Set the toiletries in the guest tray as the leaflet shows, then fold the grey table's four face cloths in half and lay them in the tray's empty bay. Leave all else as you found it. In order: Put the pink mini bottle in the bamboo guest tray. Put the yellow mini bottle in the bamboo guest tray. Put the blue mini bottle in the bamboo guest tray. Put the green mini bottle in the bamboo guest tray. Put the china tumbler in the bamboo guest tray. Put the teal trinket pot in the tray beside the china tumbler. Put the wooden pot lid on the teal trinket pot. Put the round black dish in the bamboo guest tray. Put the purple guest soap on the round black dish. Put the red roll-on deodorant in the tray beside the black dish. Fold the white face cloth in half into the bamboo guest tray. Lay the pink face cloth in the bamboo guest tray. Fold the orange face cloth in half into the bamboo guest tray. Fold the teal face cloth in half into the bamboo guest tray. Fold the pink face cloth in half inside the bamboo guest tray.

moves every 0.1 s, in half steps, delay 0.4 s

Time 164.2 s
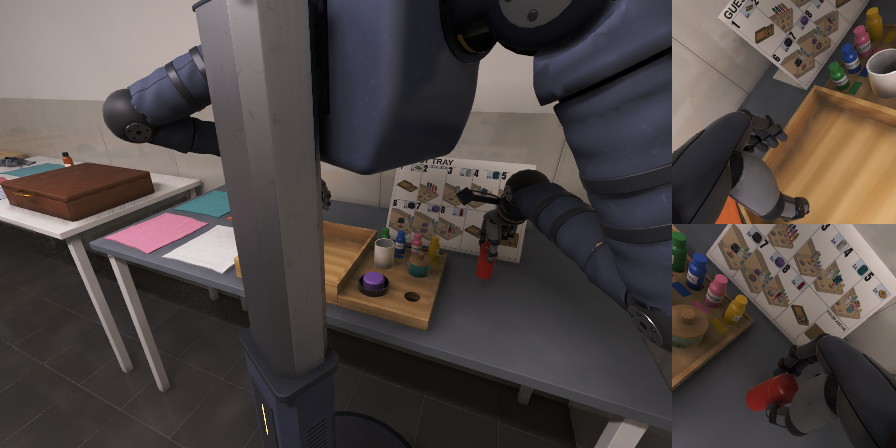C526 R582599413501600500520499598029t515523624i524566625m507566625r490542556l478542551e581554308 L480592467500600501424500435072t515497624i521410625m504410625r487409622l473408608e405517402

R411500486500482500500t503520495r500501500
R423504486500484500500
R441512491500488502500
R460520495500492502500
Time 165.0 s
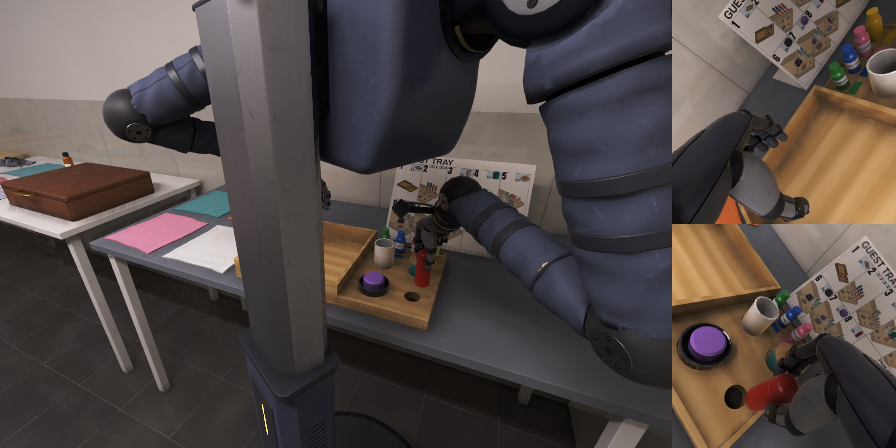C526 R546600407501600501495499600029t516523624i524566625m507566625r490543556l478542551e570558306 L480592467500600501424500435072t515497624i521410625m504410625r487409622l473408608e405517402

R498512500
hold
hold
hold
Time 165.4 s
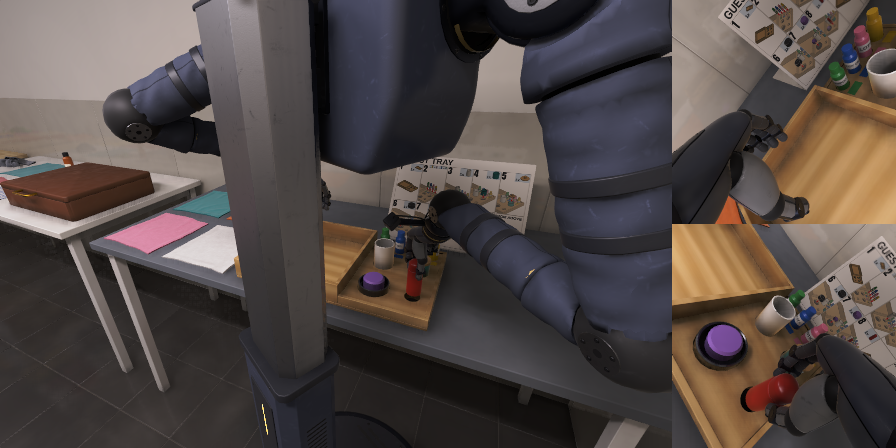C526 R543607407501600501494500600029t516523624i524566625m507566625r490543556l478542551e568558306 L480592467500600501424500435072t515497624i521410625m504410625r487409622l473408608e405517402

R500502500
R502506502
R500512502
R500514500
R500516498
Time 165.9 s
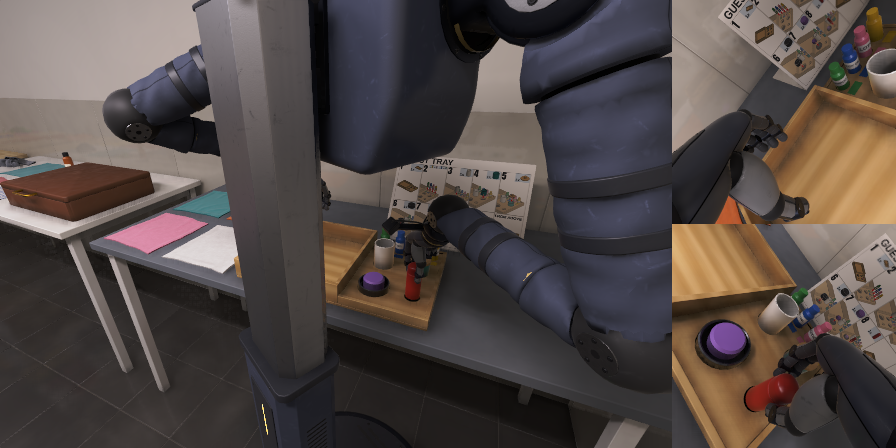C526 R543608407501600501494500600029t516523624i524566625m507566625r490543556l478542551e568558306 L480592467500600501424500435072t515497624i521410625m504410625r487409622l473408608e405517402

R500518498
R500516500
R500514500
R500508500
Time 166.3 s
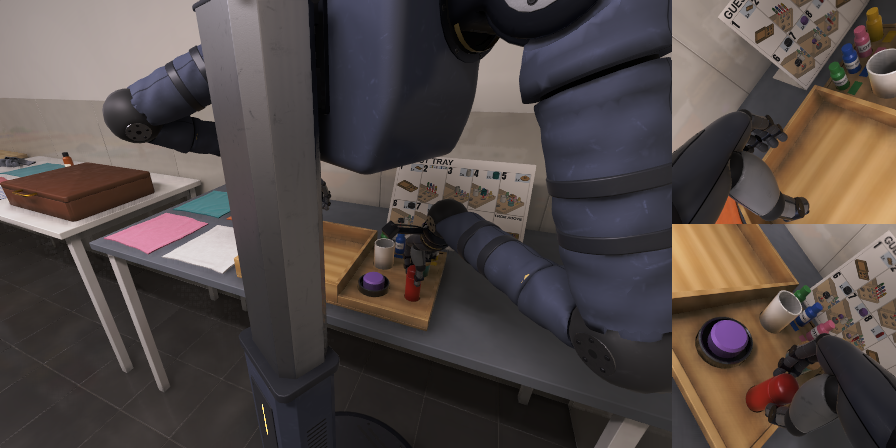C526 R543611407501600501494500600029t516523624i524566625m507566625r490543556l478542551e567558306 L480592467500600501424500435072t515497624i521410625m504410625r487409622l473408608e405517402

hold
hold
Rt501515496i499493498m499493498
Rt500505499i500498499m500498499
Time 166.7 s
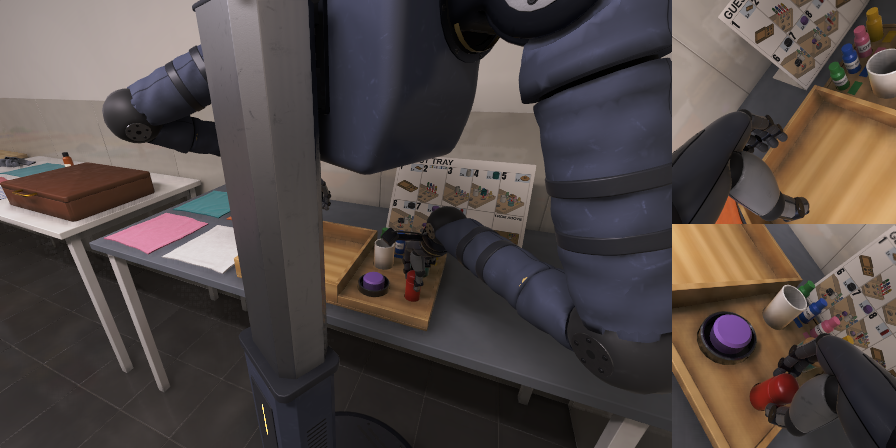C526 R543614407501600501494499600029t516523624i524566625m507566625r490543556l478542551e567559306 L480592467500600501424500435072t515497624i521410625m504410625r487409622l473408608e405517402

Rt500499500i500501500m500501500
Rt500498500i500502500m500502500
Rt500497500i500503500m500503500
Rt500496500i500504500m500504500
Rt500489500i500512500m500514500r500498503l500500503
Rt500489500i499514500m500515500r500497504l500499503
